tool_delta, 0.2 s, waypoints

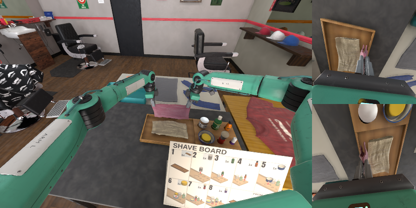R 209 520 578, -16 99 2, -12 0 -99, 4. L -17 533 605, 16 99 -2, 12 0 99, 4. Base. Head -9 41. Camera 696, 0 66 75, 100 0 0

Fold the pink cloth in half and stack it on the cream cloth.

R506510511500502502498 L503494508501501502499 B500500500 E500500
